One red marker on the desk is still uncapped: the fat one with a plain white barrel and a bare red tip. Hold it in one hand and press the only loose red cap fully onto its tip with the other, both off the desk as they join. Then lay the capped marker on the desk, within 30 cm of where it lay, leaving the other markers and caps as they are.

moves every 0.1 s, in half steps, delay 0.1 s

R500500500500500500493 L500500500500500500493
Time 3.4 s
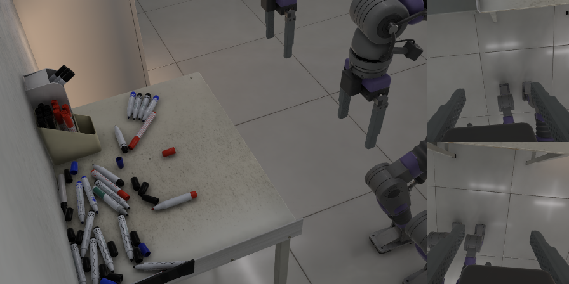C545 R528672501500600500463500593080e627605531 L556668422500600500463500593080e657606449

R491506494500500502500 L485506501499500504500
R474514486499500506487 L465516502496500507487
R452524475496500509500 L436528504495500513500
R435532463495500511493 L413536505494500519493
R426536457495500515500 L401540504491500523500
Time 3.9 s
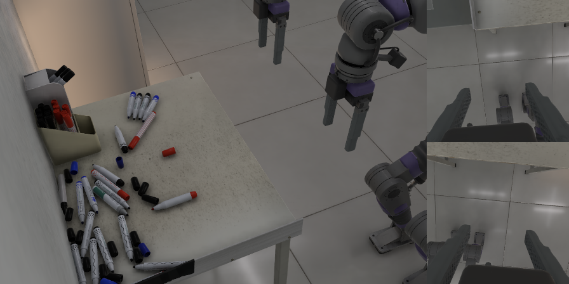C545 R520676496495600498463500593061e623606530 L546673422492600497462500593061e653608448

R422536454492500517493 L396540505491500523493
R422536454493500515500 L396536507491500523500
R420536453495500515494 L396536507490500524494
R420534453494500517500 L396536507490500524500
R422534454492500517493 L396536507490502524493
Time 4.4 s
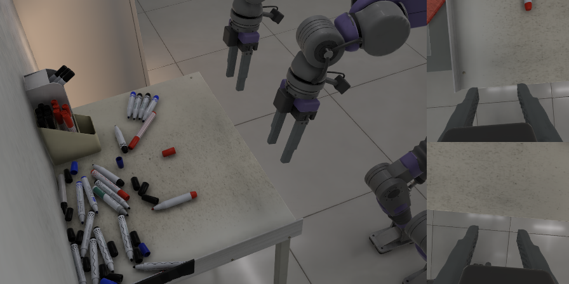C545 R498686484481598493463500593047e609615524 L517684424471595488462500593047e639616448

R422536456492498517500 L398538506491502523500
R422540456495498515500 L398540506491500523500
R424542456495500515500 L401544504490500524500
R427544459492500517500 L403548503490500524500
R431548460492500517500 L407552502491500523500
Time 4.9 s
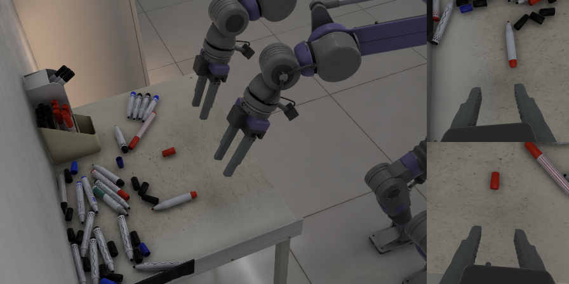C545 R477697471467593487462500593040e595628518 L489695425452585480463500593040e624629449

R433552462495500515500 L412558501493500523500
R444548469495500513500 L427554498493500521500
R460540479495500511500 L449546497494500517500
R478524489496500507500 L471528500495500511500
L490510500
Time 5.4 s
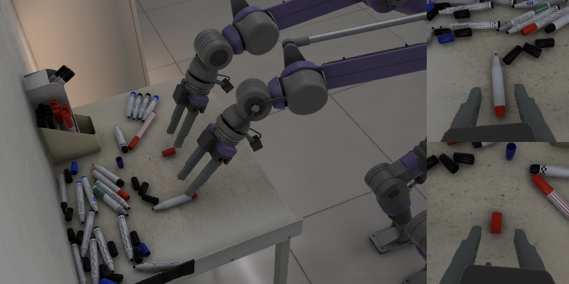C545 R462710463456588482462500593040e586643513 L470709425437574475463500593040e612647450

hold
hold
R500502500500500500492 L500500498500500500492
R495512497 L497510497500500498500
R491522494 L493522496
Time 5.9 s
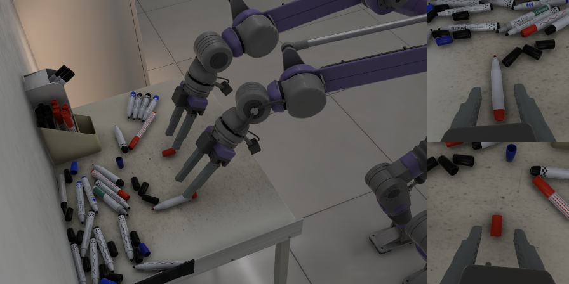C545 R461711463455587481462500593033e585644513 L469710425436573475463500593040e611648450

R487528493 L489530493
R487530493 L489532493500500498500
R491526496 L493526494
R497518497 L497518497
R498508500
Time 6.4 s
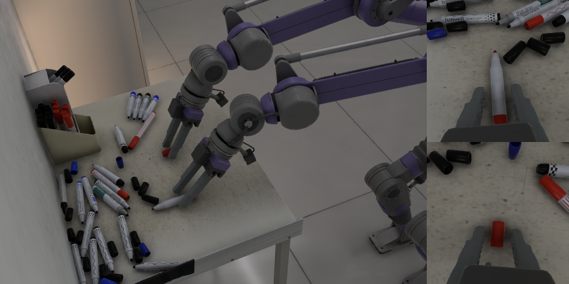C545 R458718461455588481462500593032e582651512 L467717424438574475463500593032e608656449

R500502500
hold
R500500500500500500468 L500500500500500500468
hold
hold
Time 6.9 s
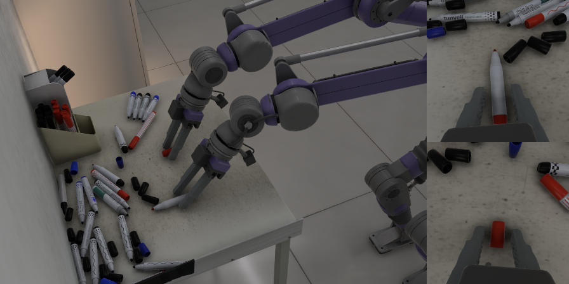C545 R458718461455588481462500593025e582652512 L467718424438574475463500593032e608657449

hold
hold
hold
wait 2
R501484496496500499500 L509482506504500501500
R504466493491500496500 L518464512510500502500
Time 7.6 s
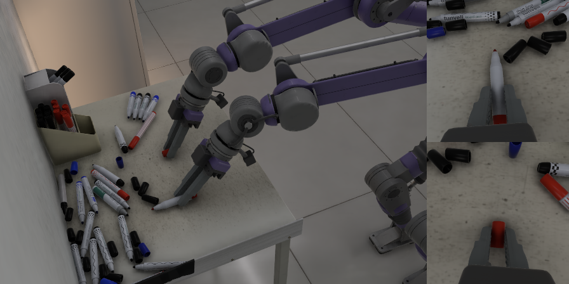C545 R458718461455587481462501592016e582652511 L467717424438574475463500593015e608657449

R510456484481500492500 L532460522519500506500
R514456473474500490500 L544462531528500512500
R519458461468500489500 L551466536532500513500
R522464456466500488500 L555470539532500511500
R525472452468500489500 L554476541532500511500
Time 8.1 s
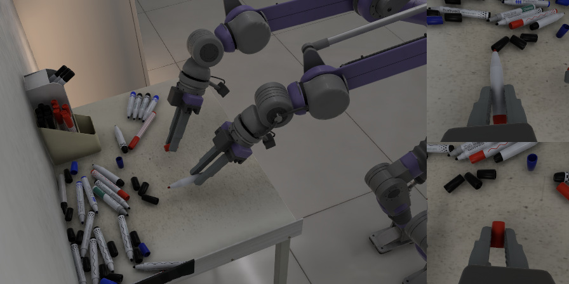C545 R462707454463585462463524590016e582650513 L478707431431572491464476590015e619636448

R530480449468500489500 L554480541532500513500
R532484448468500489500 L554482543532500513500
R531488452468500489500 L549482546530500511500
R527494461474500490500 L532486542524500510500
R520498474483500492500 L513492532519502508500
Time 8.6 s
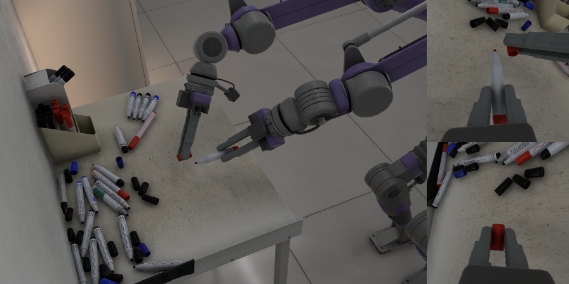C545 R470702440471573438468554578015e585644515 L492702443423563511468447578015e633621448

R509500486491500496500 L504498517
hold
L500500502
R500500502
hold
R505498503499502504500
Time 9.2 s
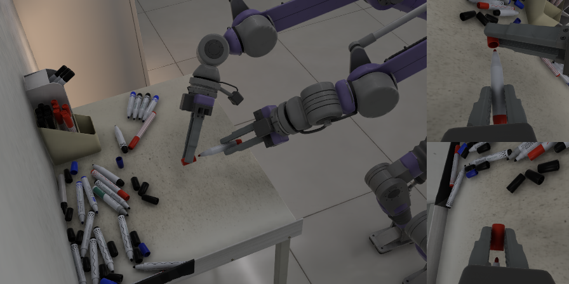C545 R472702437473570434470559575015e586643515 L493701447421560515470441575015e635619449

R512498509498506508500
R520498511
R524498510
R524500510
R524500510
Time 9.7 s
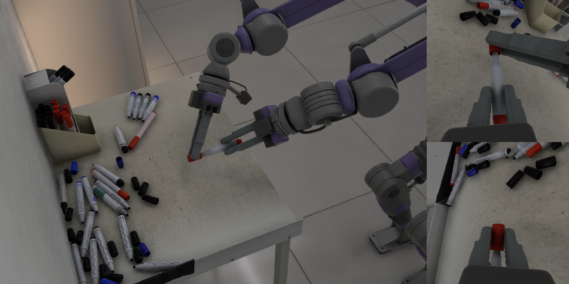C545 R476701439469568434470559575015e591635517 L493701447421560515470441575015e634619449

R524498512500500498500
R524498512
R526498510501498494500 L493500496500498500500
R529496509
hold
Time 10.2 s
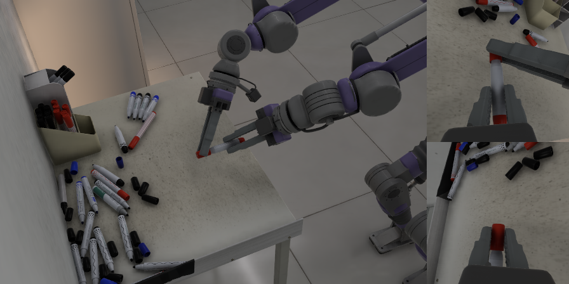C545 R481701442467568434471559575015e594629518 L495701448422561517470441575015e636618449

R520498504
R506500499
R495502495501496496500
R487502493500498500500
R485502493
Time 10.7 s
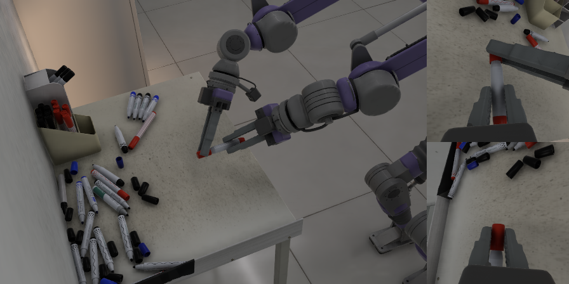C545 R480701441468568434470559575015e594630518 L494701447423561516469441575015e635619449

R489502495 L497500497
R492502498500500500500
hold
R496500499
R496500499500502500525
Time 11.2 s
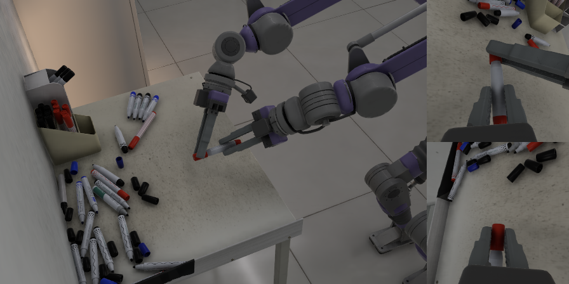C545 R479702440469568433469559575015e592632517 L492701446421560515469441575015e634619448

hold
R496500499500500500500
hold
R502498502
R508488512
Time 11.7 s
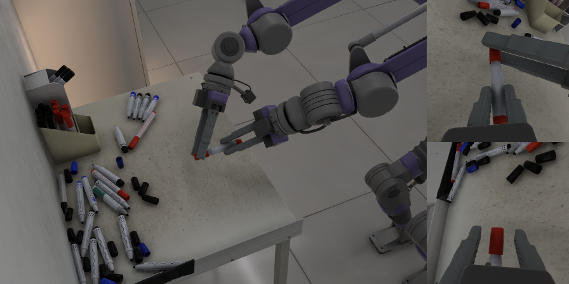C545 R478702440469568434469559575040e592633517 L493701447421560515470441575015e634619449

R515476526
R525462545 L498506498492500498500
R534452559 L495514497485500495500
R540456567 L493520496478500489500
R542464567 L492526492470500487500
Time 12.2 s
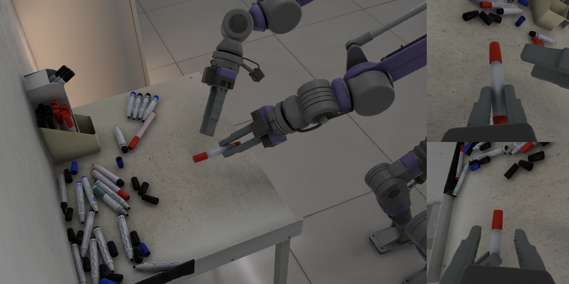C545 R484692452468568434469559575040e599624522 L492703446423563510468448579015e634620449

R535474555 L490528490466498486500
R524482538 L490528491466498486500
R512492519 L492528490466500486500
L494530490467500484500
R500502500 L496528491469500485500
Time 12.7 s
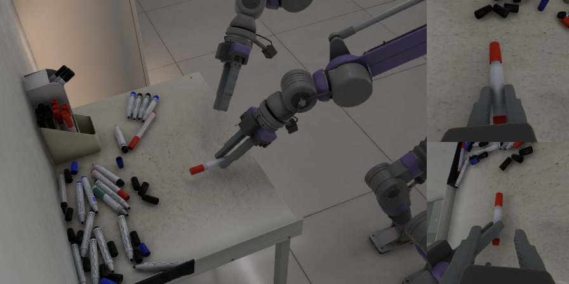C545 R491687462468568434469559575040e608615527 L490710444431572491463477590015e628625452

L497526493472500488500
L499526496481498494500
L500522498490498498500
L500514498496500499500
hold
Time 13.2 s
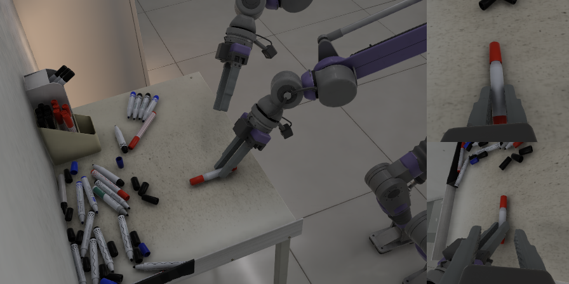C545 R491687462469568434469559575040e608615527 L489718442438574474462500592015e623630455

hold
L500502500500500500525
hold
hold
hold
hold
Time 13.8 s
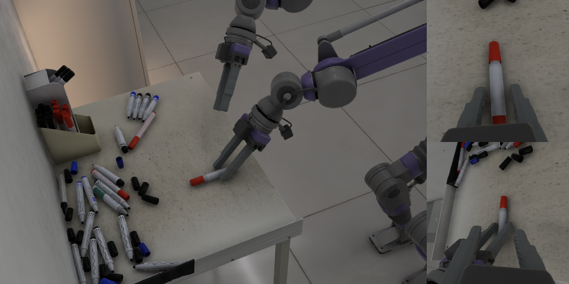C545 R491687462469568434469559575040e608615527 L489718442438574474462500592038e622630455

hold
L500492500
L502478500
L510460502
L518442500
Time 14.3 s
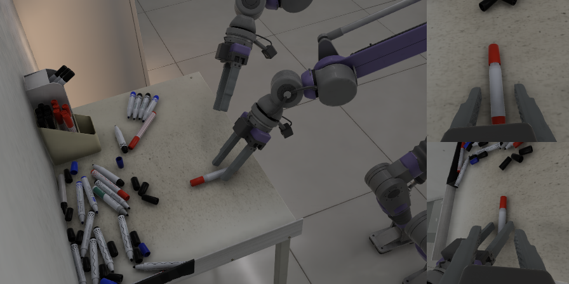C545 R491687462469568434469559575040e608615527 L489716442438574474462500592040e623629455

L529434500
L536436502
L536446502
L531462501
L518478500
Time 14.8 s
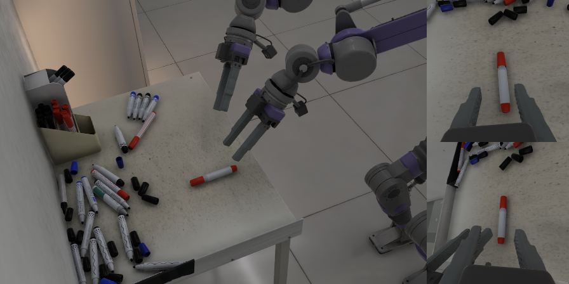C545 R491687462469568434469559575040e608615527 L497700443438574474462500592040e634619455

hold
L502500500
hold
L500500500
hold
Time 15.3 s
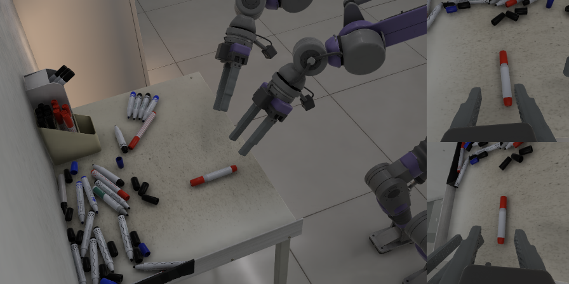C545 R491687462469568434469559575040e608615527 L500697443438574474462500592040e637617455

hold
hold
hold
hold
hold
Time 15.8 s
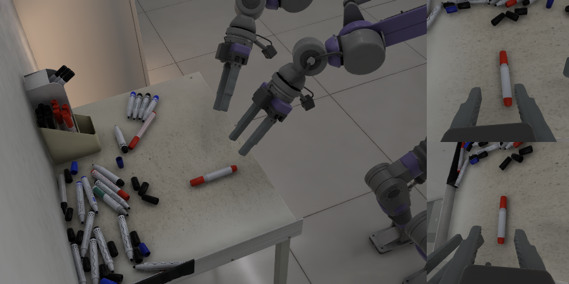C545 R491687462469568434469559575040e608615527 L500697443438574474462500592040e637617455

hold
hold
hold
hold
hold
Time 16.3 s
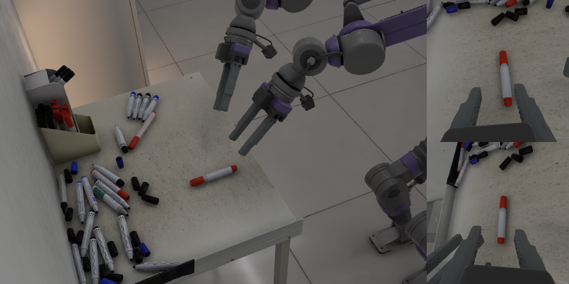C545 R491687462469568434469559575040e608615527 L500697443438574474462500592040e637617455

done
